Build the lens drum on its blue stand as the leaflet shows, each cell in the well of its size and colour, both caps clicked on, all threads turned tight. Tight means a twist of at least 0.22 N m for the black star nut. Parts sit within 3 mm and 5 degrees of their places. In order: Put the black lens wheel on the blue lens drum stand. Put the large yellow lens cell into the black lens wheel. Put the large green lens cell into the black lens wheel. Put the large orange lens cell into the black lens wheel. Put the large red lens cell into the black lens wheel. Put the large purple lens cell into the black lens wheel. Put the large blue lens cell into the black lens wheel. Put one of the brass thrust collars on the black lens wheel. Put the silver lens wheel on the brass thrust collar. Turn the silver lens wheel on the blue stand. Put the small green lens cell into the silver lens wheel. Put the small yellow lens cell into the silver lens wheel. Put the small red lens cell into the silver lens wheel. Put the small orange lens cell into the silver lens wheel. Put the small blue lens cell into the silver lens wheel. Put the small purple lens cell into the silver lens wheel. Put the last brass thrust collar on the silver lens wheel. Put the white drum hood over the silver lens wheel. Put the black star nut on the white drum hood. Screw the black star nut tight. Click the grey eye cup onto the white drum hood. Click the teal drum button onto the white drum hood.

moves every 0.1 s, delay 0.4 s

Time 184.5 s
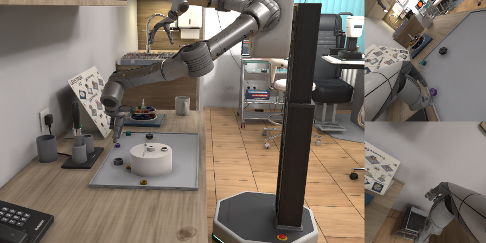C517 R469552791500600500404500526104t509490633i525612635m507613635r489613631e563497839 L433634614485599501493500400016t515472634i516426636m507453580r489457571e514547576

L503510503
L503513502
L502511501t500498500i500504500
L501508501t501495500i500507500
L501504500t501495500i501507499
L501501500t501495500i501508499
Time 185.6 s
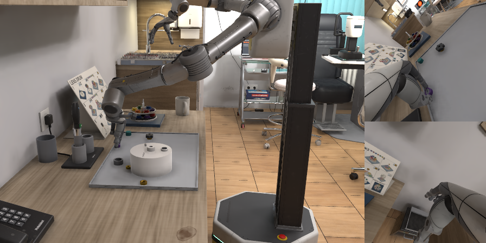C517 R469552791500600500404500526104t509490633i525612635m507613635r489613631e563497839 L433640615485599501493500400008t516468634i517433636m507453580r489457571e513551580

L501497500t501489497m500500497r500500497
L502490501t501489497m500500497r500500497
L503482505t501489497m500500497r500500497e499489493
L506477514t501489497m500500497r500499497
L510476526t501489497m500500497r500499497
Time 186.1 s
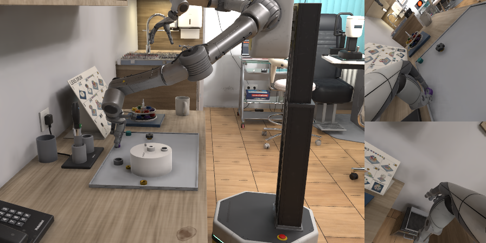C517 R469552791500600500404500526104t509490633i525612635m507613635r489613631e563497839 L433640615485599501493500400007t516467634i517435635m507453576r489457568e513551580

L515481539t501489497m500500497r500499497
L517485548t501489497m500500497r500499498
L519489552t501489497m500499497r500499498e495497504
L519490552t501489497r500499499
L519491552500499500500t501489497r500499499
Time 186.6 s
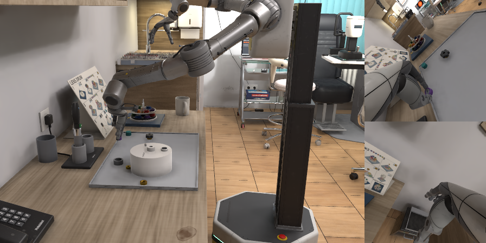C517 R470552790500600500404500526104t509490633i525612635m507613635r489613631e563497839 L435632621484599501493500400007t516467634i517435635m507453572r489456563e515546575

L519491552t501489497
L519491553t501489497
L519491552t501489497
L520492552500500500500t501489497
L519492552t501489497e488508524
